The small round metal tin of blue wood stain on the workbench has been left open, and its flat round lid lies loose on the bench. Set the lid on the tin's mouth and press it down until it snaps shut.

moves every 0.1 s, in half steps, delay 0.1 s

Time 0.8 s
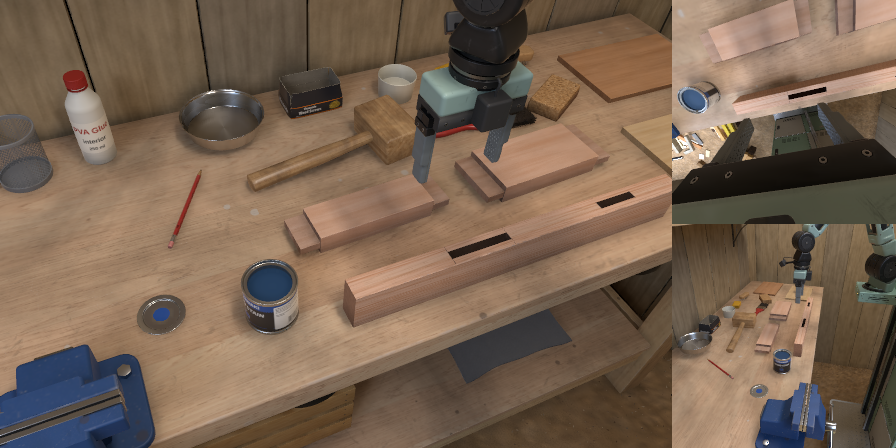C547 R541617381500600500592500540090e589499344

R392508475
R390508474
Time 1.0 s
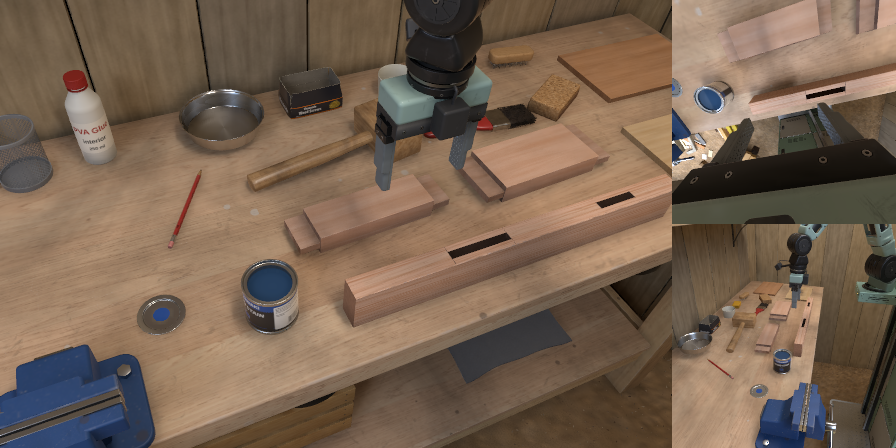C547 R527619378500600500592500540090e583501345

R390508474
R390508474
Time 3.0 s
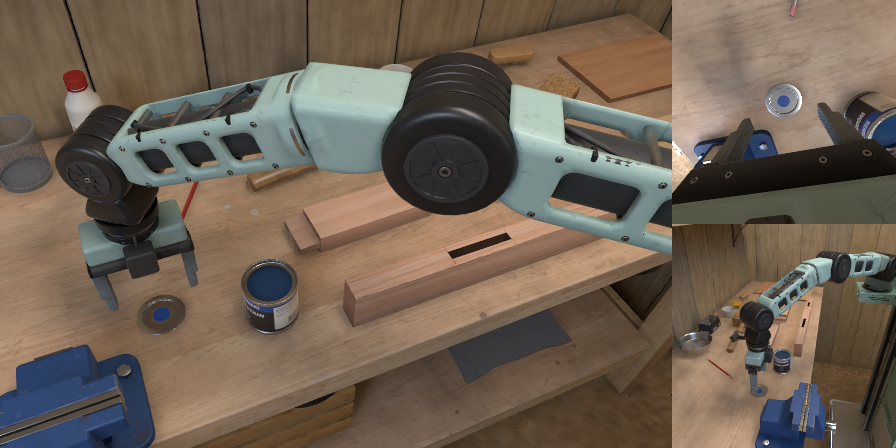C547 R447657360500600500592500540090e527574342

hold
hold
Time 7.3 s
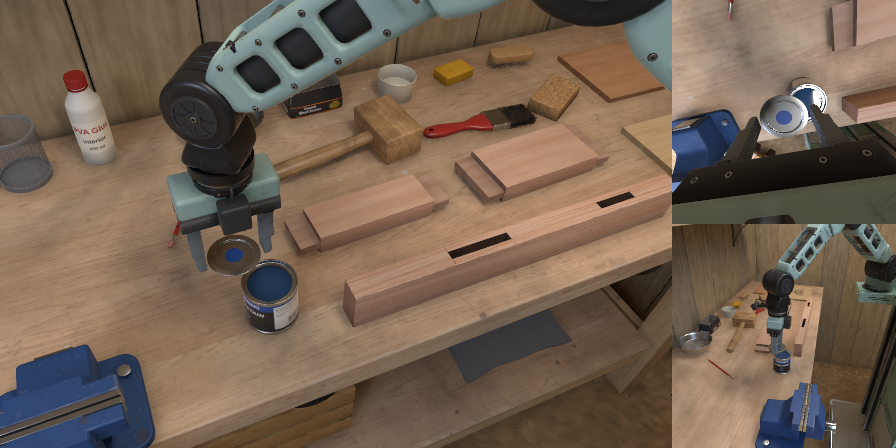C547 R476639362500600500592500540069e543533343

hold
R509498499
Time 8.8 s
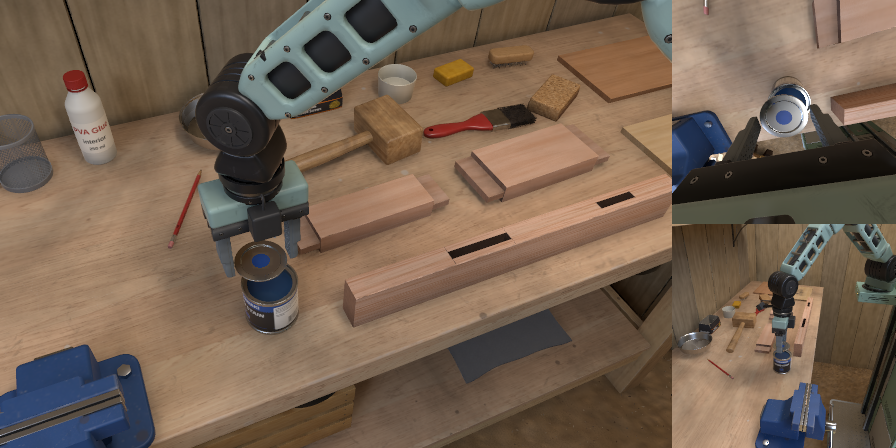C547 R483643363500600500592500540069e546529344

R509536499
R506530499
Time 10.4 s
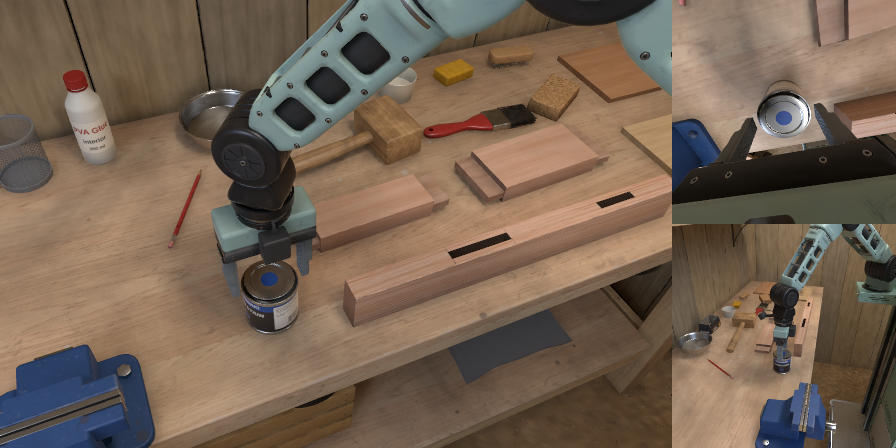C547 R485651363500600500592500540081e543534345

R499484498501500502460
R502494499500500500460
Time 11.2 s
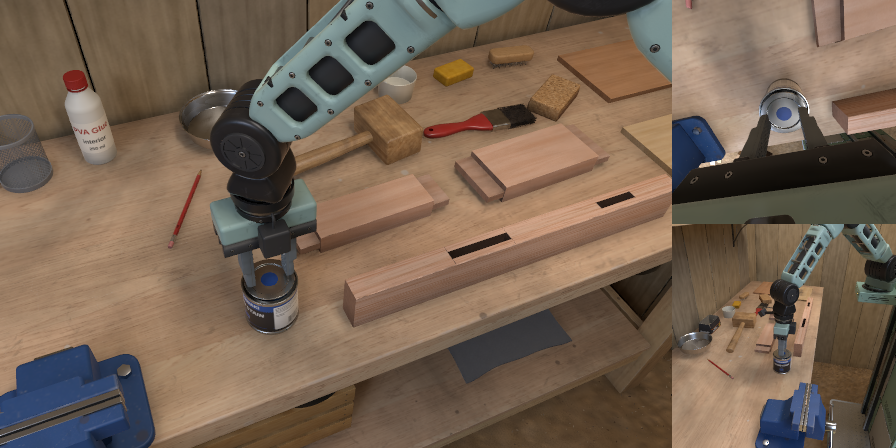C547 R485649363500600500592500540038e545532345

R500508500
R502516499
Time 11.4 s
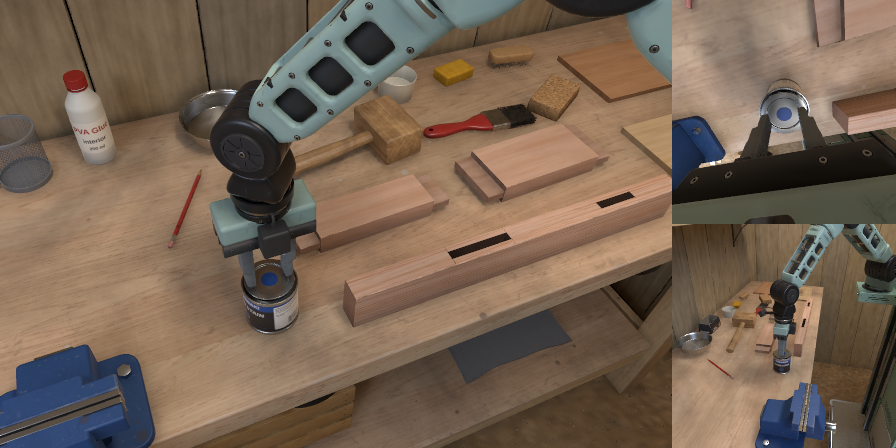C547 R484649363500600500592500540038e544532345

R501520497
R501522497
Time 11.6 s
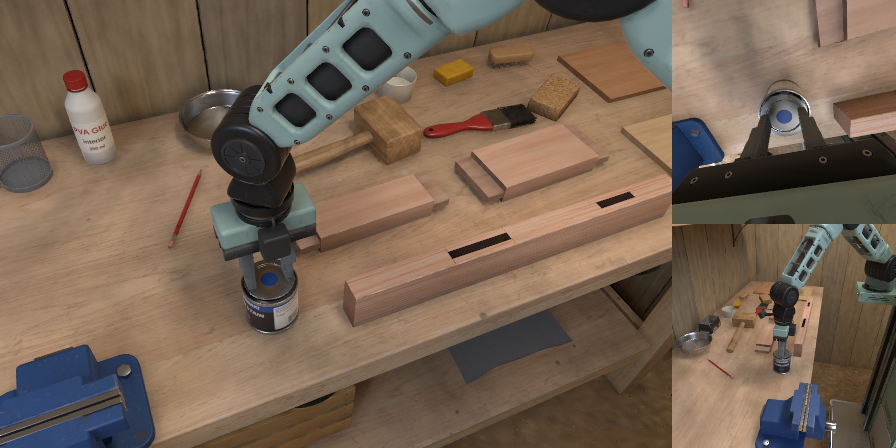C547 R484651363500600500592500540038e544533345

R501530497
R502532499
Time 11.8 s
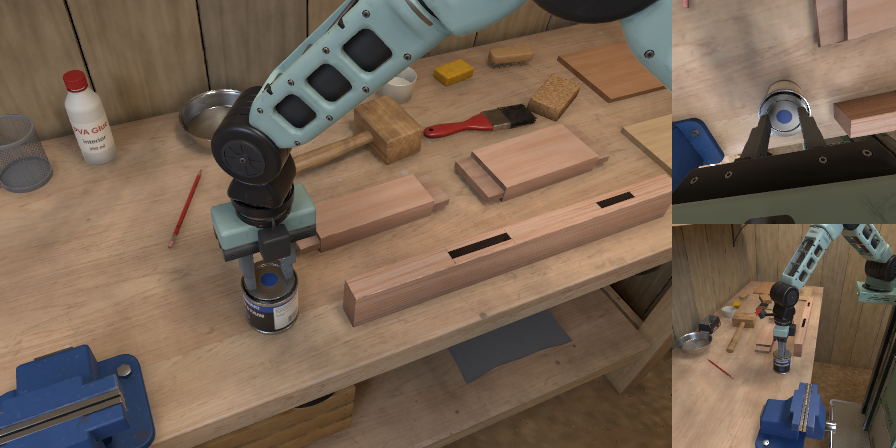C547 R484651363500600500592500540038e544533345

R502532499
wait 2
R502512499
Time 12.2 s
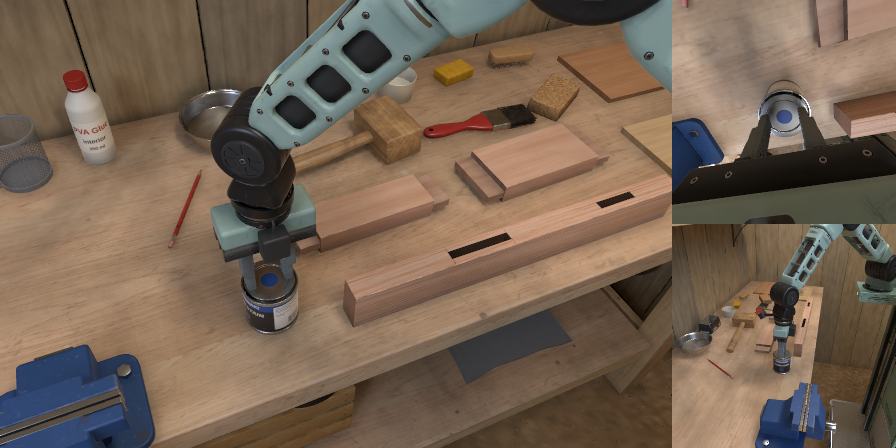C547 R484651363500600500592500540038e543534345

R502490499500500500540
R501454497500500500540
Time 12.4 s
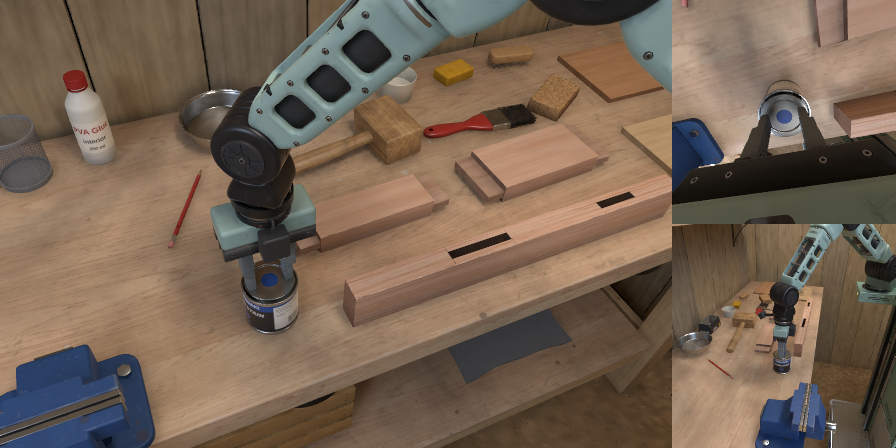C547 R484651363500600500592500540038e544534345

R501420497501500502540
R501404497501500502540
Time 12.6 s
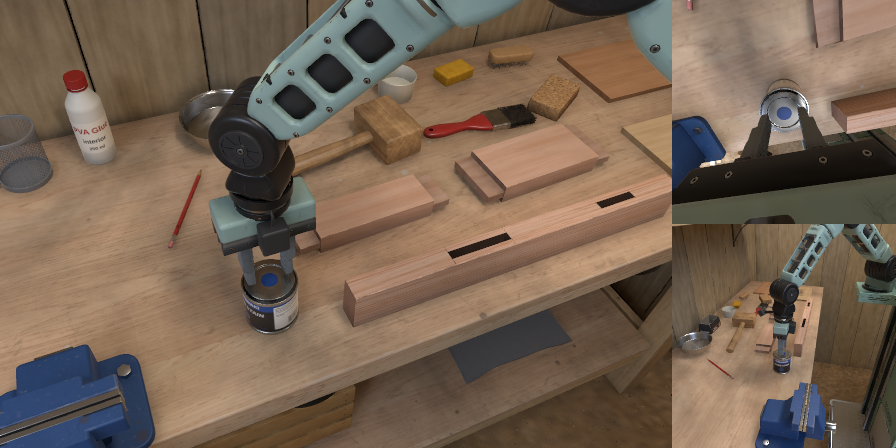C547 R484646363500600500592500540038e545532345

R502412499500500500540
R500430500500500500516
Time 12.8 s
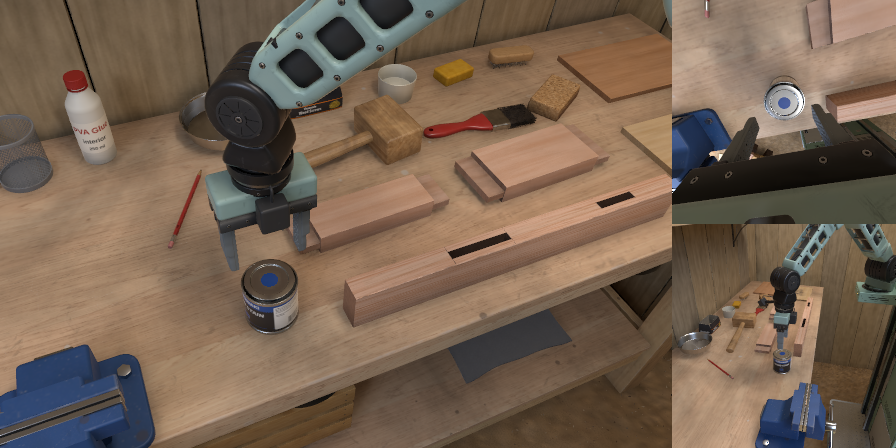C547 R484636363499600500592500540078e548526343

R502454499
R501478497
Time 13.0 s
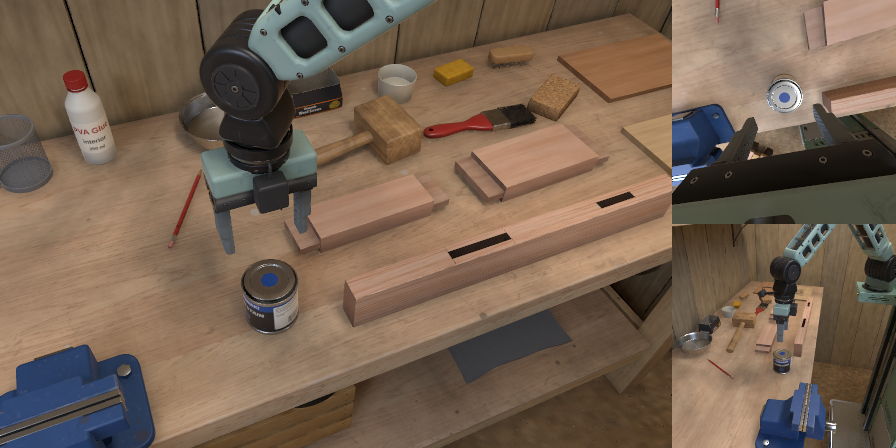C547 R484630363499600500592500540084e551523342

hold
hold
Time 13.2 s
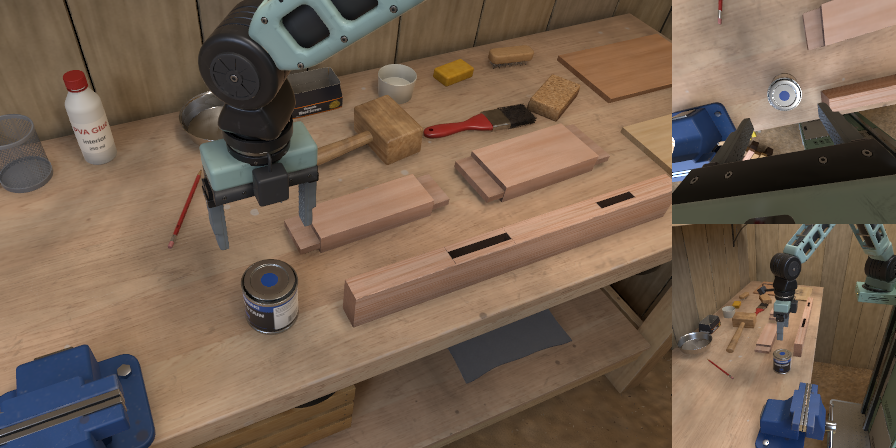C547 R484628363499600500592500540090e552521342

hold
R502498499
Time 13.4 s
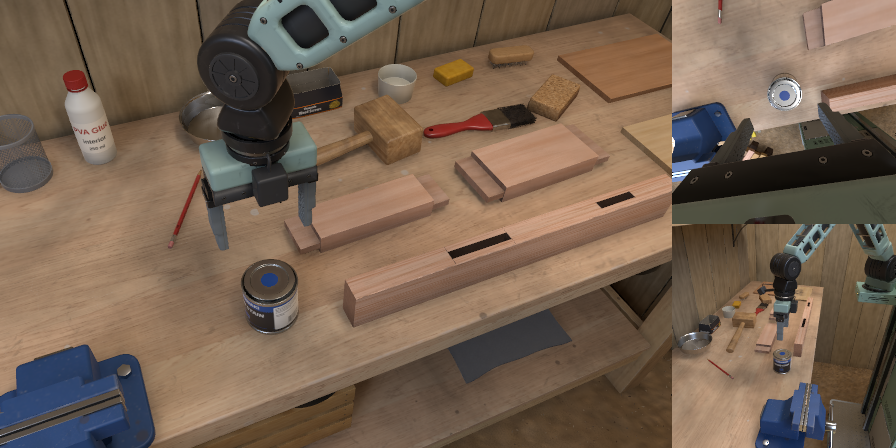C547 R484628363499600500592500540090e552521342

hold
hold
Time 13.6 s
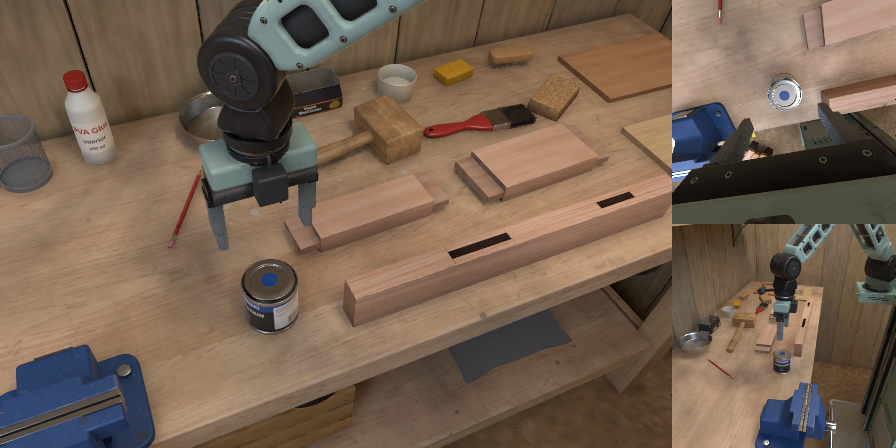C547 R484628363499600500592500540090e552521342

hold
hold
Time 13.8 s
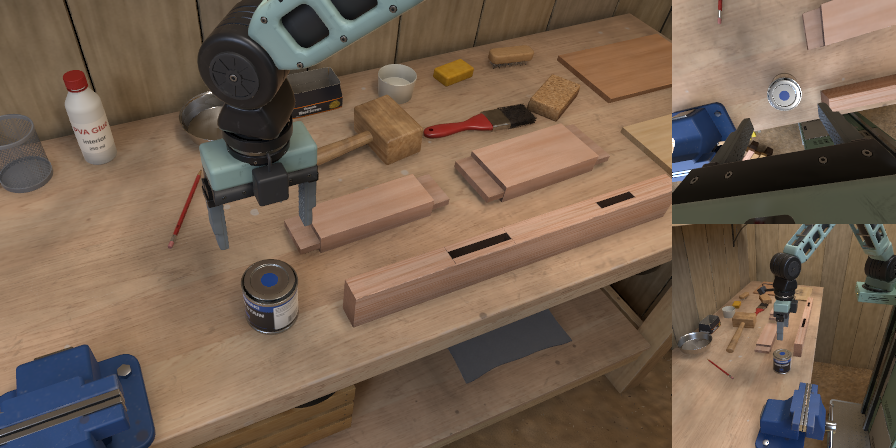C547 R484628363499600500592500540090e552521342

hold
hold
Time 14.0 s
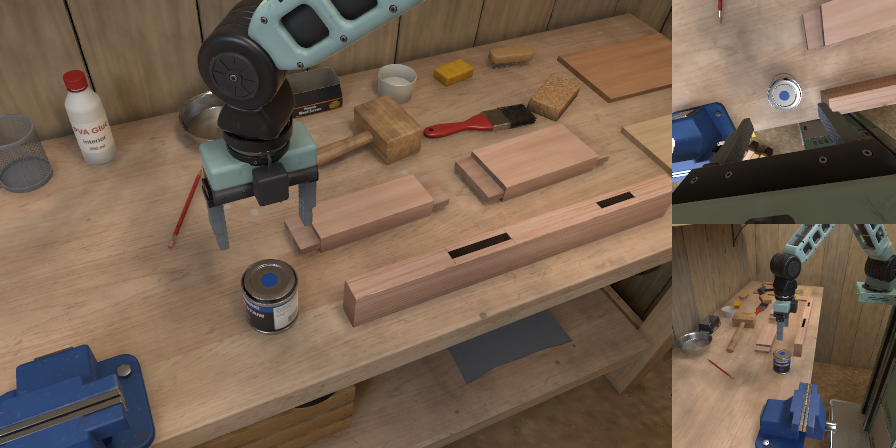C547 R484628363499600500592500540090e552521342

done
